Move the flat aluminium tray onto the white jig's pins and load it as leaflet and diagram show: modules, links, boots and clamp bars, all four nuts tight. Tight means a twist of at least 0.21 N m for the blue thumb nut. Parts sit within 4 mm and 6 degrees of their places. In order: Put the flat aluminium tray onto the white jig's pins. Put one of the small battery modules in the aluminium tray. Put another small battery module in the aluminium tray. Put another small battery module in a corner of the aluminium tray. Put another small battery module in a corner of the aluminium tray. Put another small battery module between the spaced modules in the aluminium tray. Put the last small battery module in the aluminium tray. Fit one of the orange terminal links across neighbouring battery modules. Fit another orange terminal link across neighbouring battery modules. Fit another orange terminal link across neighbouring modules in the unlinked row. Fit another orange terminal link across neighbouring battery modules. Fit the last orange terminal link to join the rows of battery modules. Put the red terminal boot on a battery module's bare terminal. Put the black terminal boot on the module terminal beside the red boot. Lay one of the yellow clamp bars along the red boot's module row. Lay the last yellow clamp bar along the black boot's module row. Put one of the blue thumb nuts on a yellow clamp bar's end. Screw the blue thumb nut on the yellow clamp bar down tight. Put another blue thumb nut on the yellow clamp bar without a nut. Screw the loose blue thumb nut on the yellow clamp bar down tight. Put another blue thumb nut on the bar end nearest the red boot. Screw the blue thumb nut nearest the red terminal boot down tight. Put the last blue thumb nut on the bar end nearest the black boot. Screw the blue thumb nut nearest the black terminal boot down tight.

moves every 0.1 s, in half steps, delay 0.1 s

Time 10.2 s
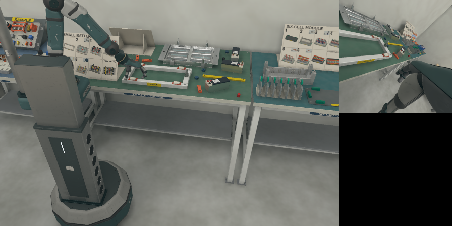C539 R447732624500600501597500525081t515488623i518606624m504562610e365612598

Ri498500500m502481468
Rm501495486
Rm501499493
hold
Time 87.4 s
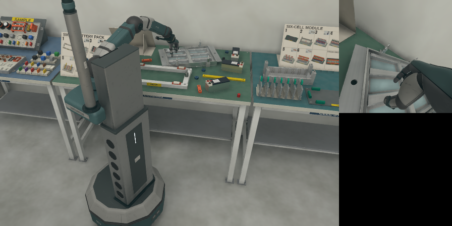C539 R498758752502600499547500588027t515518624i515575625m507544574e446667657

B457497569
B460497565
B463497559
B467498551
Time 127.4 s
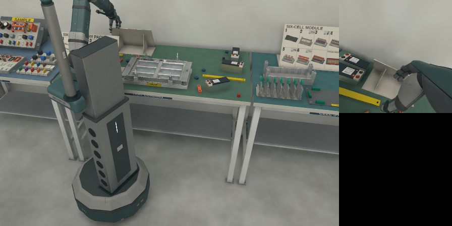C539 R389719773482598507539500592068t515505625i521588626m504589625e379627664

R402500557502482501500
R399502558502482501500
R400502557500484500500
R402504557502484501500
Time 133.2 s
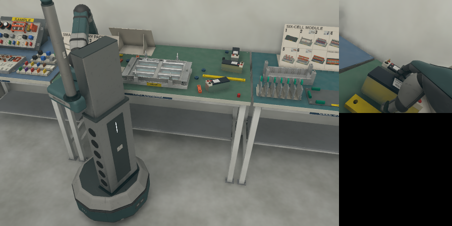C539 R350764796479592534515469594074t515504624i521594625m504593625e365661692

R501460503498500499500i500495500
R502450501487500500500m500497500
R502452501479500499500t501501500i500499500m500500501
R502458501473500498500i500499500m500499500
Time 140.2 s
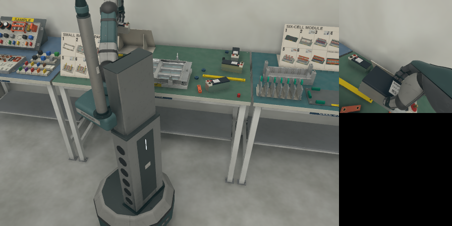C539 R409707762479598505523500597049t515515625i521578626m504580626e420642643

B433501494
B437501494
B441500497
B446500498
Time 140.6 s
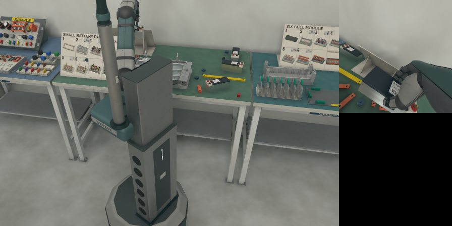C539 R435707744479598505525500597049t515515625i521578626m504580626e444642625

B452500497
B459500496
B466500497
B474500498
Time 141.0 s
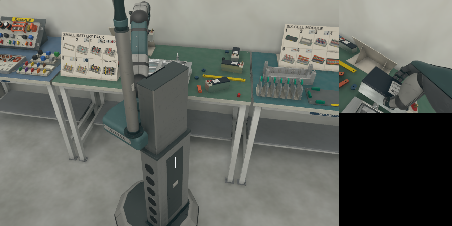C539 R453707731479598506525500597049t515515625i521578626m504580626e462642612

B483500499
B492500499
hold
hold
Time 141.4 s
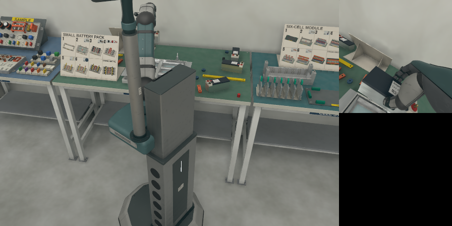C539 R460707726479598506526500597049t515515625i521578626m504580626e468642607

hold
Rt503522496i499487498
hold
hold
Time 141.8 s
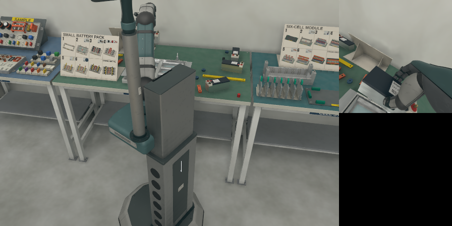C539 R460707726479598506526500597049t515515625i521578626m504580626e468642607

R500516494
R497540489
R493562488500498500500
R494572486
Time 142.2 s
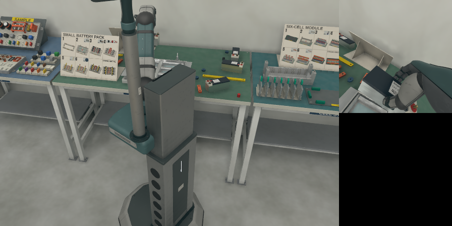C539 R460712725479598506526500597049t516515625i521578626m504579626e468642607

R494580484498498499500
R494580484
R494576484501498498500
R494568486501498498500
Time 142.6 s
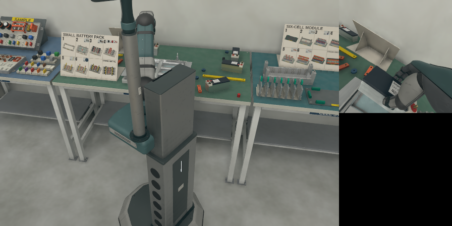C539 R458730722479598505525501597049t516515625i521578626m504579626e468645609

R495548488500498500500
R497530491
R499512496
Rt501522496
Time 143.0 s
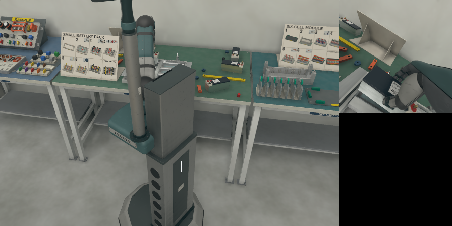C539 R457743720480598504523500597049t516515625i521579626m504579626e467648612

hold
hold
hold
hold
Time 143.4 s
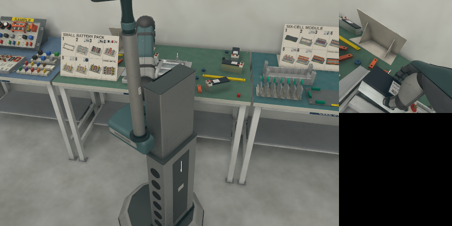C539 R457744720480598504523500597049t516515625i521578626m504579626e467649612

R497496497502496499500
R497502495503494497500
R499508498
R501510498501498498500
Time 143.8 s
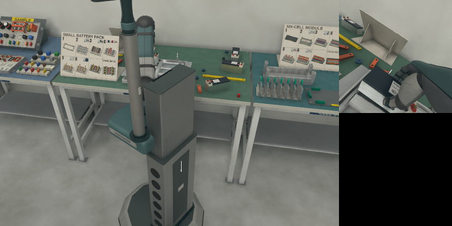C539 R457746720481598505521499598049t516515625i521578626m504579626e467649612

R501508498
R503506497
R505506497
R505504497
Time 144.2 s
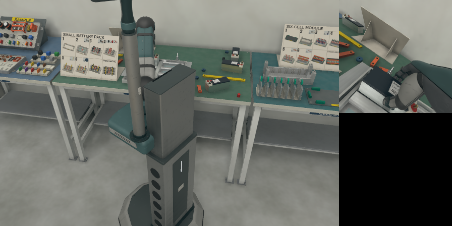C539 R457749720482598505520499598049t516515625i521578626m504579625e467651613

R502504499
R501504498t500522496m500492498
R499504498
R498504499
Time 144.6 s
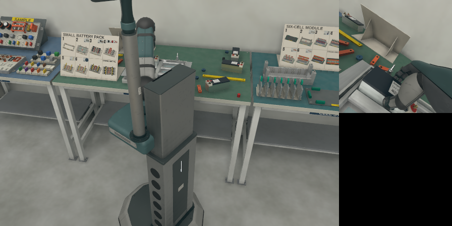C539 R457751720482598505520498598049t516515625i521578626m504579625e467652614

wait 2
R501502498t499517497i500490499m500494499
Rt500506500i500497500m500498500
Rt500499500i500501500m500501500
Rt500497500i500503500m500503500
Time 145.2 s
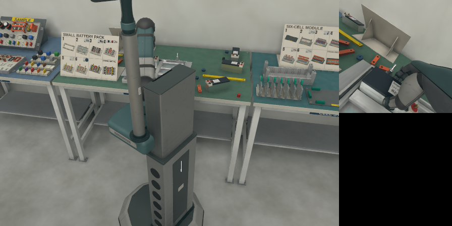C539 R457751720482598506520498598050t516514625i521579626m504579625e467652614

Rt500496500i500505500m500505500
Rt499495500i500506500m500506500
Rt499497500i500503500m500503500
hold
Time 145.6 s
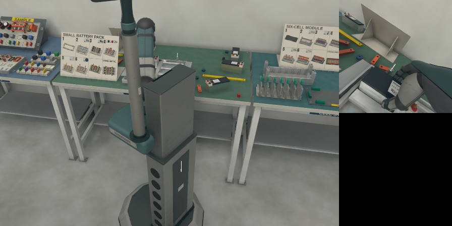C539 R457752719482598505520498598061t516509625i521585626m504585625e467652614

R500496500t499496500i500504500m500504500
R500472500
R500444500
R501420498
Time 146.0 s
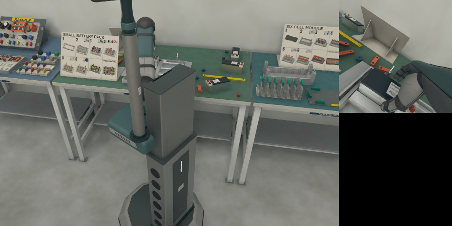C539 R457747720482598505520498598067t515506625i521588626m504588625e467651613

R500406500
R500400500
R498400499
R498400499
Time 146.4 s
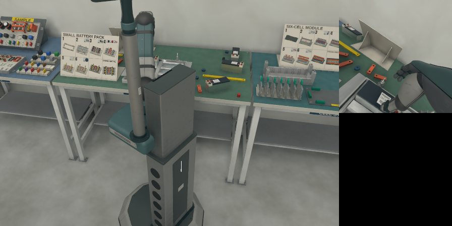C539 R457724719482598506520498598069t515505625i521588626m504589625e467641606

R500406500
R500424500
R500448500
R499472502
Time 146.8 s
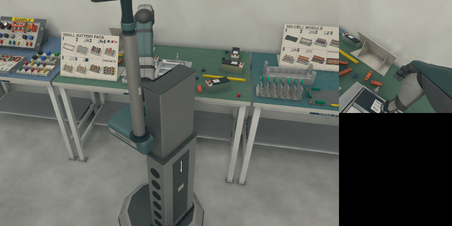C539 R457708719482598505520498598069t515505625i521588626m504589625e467636602

hold
hold
hold
hold
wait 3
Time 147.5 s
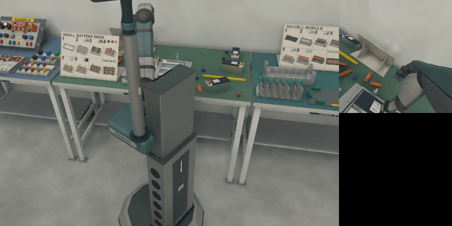C539 R457707720482598505520499598069t515505625i521588626m504589625e467636602

hold
B502500500
B507500500
B514500500
R497502503 B523500500
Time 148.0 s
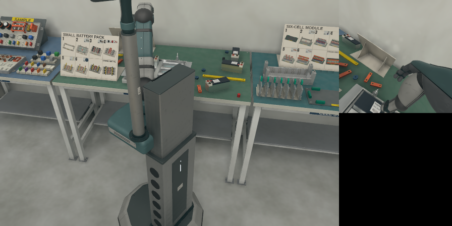C539 R456707721482598505520498598069t515505625i521588626m504589625e466636602

B531500500
B538500500
B544500500
B549500500
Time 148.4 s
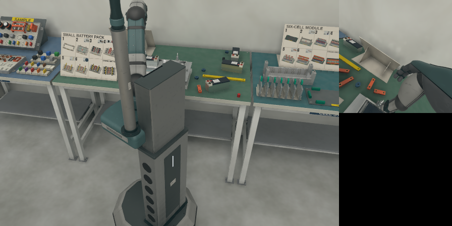C539 R445707730482598505520498598069t515505625i521588626m504589625e457636611

B555500500
B560500500
B564500499
B567500499
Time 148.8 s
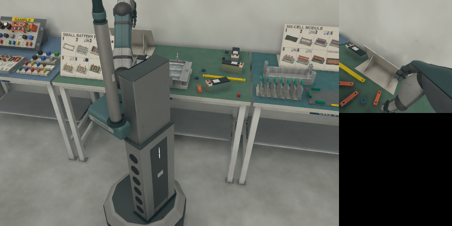C539 R423707748482598505520499598069t515505625i521588626m504589625e433636630

B569500500
B570500500
B570500500
B571500500
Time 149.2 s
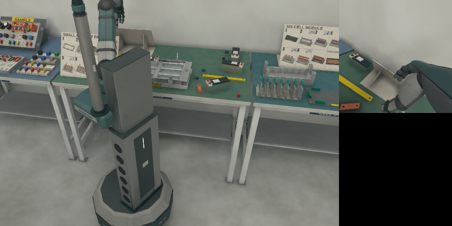C539 R402707765482598505520499598069t515505625i521588626m504589625e415636645

B569500500
B567500499
B563500499
B560500500
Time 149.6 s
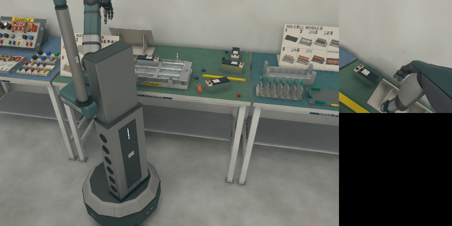C539 R379707784482598505521499598069t515505625i521588626m504589625e392636664

B555500500
B549500500
B543500500
B537500500
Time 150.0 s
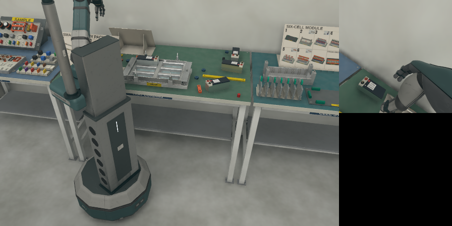C539 R362707799482598505521499598069t515505625i521588626m504589625e373636680

B530500500
B522500500
B514500500
hold
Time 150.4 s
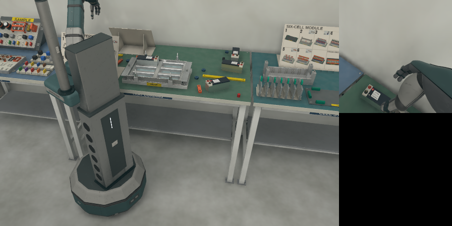C539 R352707807482598505521499598069t515505625i521588626m504589625e362636689

hold
hold
hold
hold
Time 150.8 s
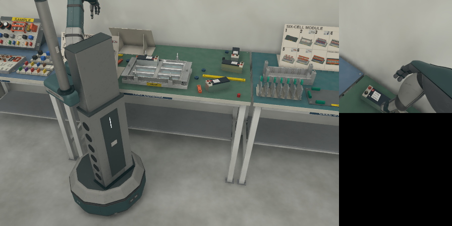C539 R352707807482598505521499598069t515505625i521588626m504589625e362636689

R502524507
R504552514499498498500
R504576522
R503588526499498498500
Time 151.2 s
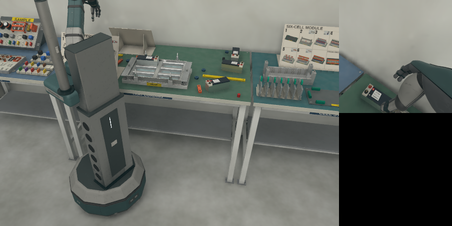C539 R353717810483598504520499598069t515505625i521588626m504589625e362641694

R505592525499498498500
R505594525501498498500
R505590525501498498500
R504582522499498498500
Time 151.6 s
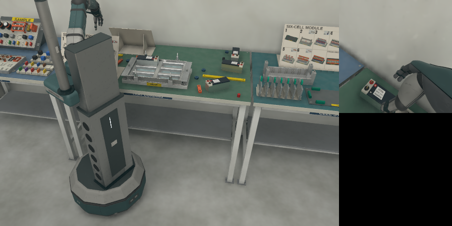C539 R353735815484599503518500598069t515505625i521588626m504589625e362650700

R503564518501498498500
R503544511501498498500
R503522505
hold
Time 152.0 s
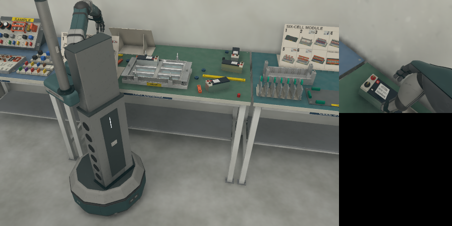C539 R354747818486599502517500599069t515505625i521588626m504589625e362661706

hold
hold
R500500500
R499504502
R499522504
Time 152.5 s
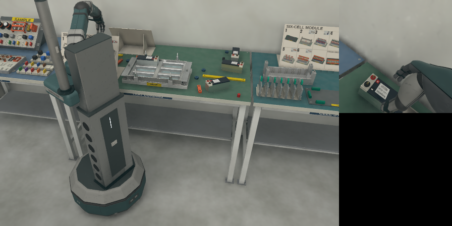C539 R354748818486599502517500599069t515505625i521588626m504589625e362662707

R500544508
R500552508
R500548506
R499540502
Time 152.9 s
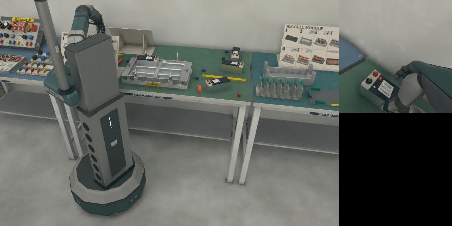C539 R354758820486599502517500599069t515505625i521588626m504589625e362669710

R500536500
R500522500
hold
hold
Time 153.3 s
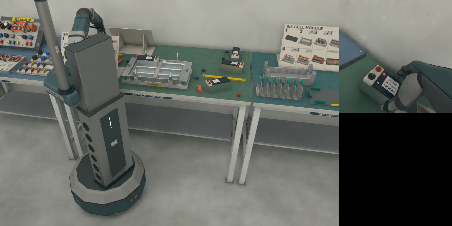C539 R354763820486599502517500599069t515505625i521588626m504589625e362672710

Rt500503500i500496500m500494500
Rt500509500i500490500m500488500
Rt500509500i500490500m500488500
Rt500509500i500490500m500495500
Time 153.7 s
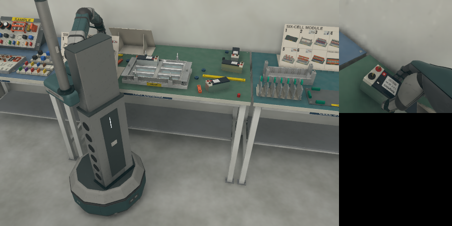C539 R354763820486599502517500599054t515511625i521581626m504580626e362672710

Rt500498500i500500499m500499500
Rt501505499i500495499m500497499
Rt501517497i500488498m500492498
Rt502529493i499480496m500489497
Rt502527494i499480496m501489497
Rt502529493i499477495m501485497
hold
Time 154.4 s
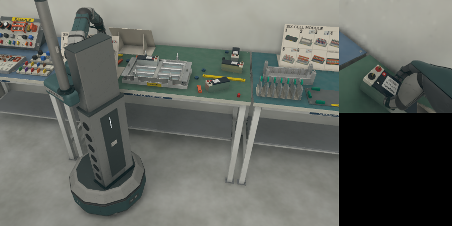C539 R354763820486599502517500599048t515516624i521578625m504579625e362672710

Rt502527494i500479496m500486497
Rt502525494i500480496m500487497
R499494498t501522496i500483497m500489498
R499470498t501521496i499484497
R499438498t501520497m500490498
R499404502t501520497i499486498
R502384501t501519497i500487498m500492498
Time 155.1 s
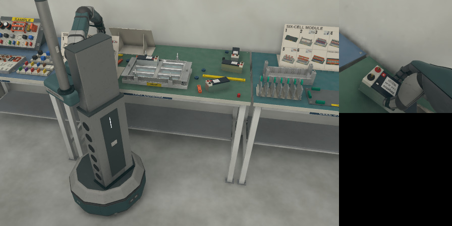C539 R354758820486599502517500599048t515514625i521577625m504578626e362669709

R502380501i500488498
R501384498t502519497i500489498
R499386498
R501386498
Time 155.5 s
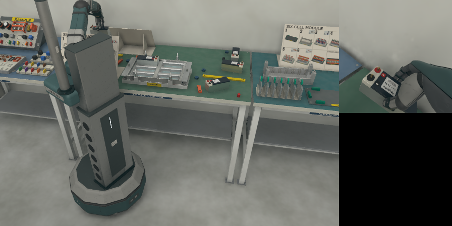C539 R354732820486599502517500599049t515513625i521577625m504577626e362656704

R507390492500502500500
R518398480500504500500
R541424460500506500500
R562454437500510500500
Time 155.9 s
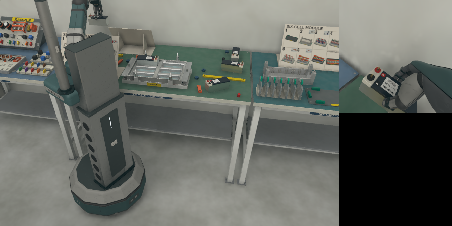C539 R356712818486599503518500598049t515513625i521577625m504577626e363649700

R572478427500512500500
R575488424500512500500
R577496425498512499500
R577494425498514499500
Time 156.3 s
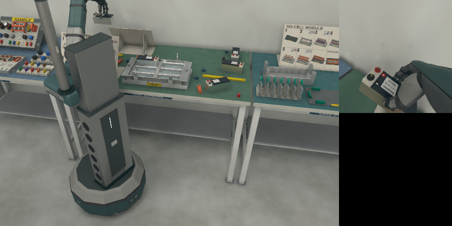C539 R373707802486599505527499596049t516513625i521577625m504577626e369632684

R579494425498514499500
R579494425498514499500
R579494425498516499500
R579492425500516500500t500520497
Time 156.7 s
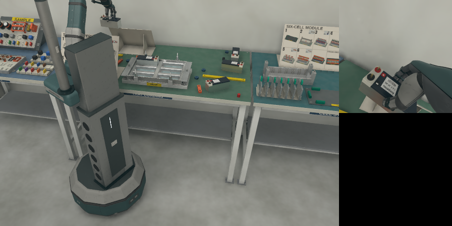C539 R389707786487599506538500593049t516513625i521577625m504577626e373624672

R579492423500518500500
R579494423498518499500
R579494425498518499500
R579494425498518499500
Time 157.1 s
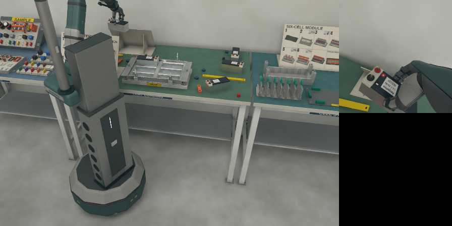C539 R405707770487599508550500587049t514513625i521577625m504577626e375618661

R579494423498520499500
R579498425498520499500
R566520438498516499500
R550544452498512499500
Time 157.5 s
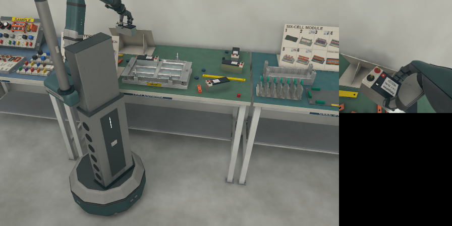C539 R421708754488599509562500579049t514513625i521577625m503577626e377616654

R529554473
R511546491500502500500
R503524497t503520497i499488498m501492498
hold
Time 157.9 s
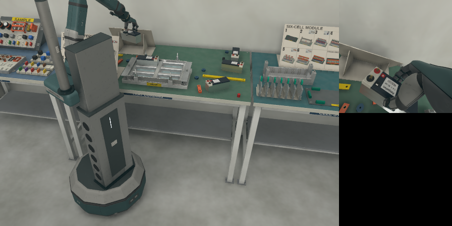C539 R426718750489599509565500576049t514513625i521577625m503577626e380617657

hold
R501492498500500500500
hold
R500494500
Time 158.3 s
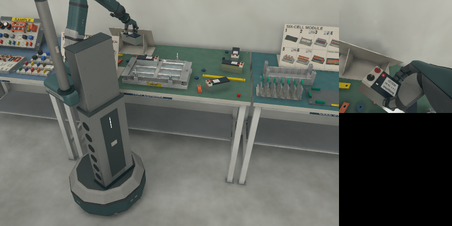C539 R426720750489599509565500576049t515513625i521577625m504577626e380618657

B499500501
B494500503
B487500506
B479500509
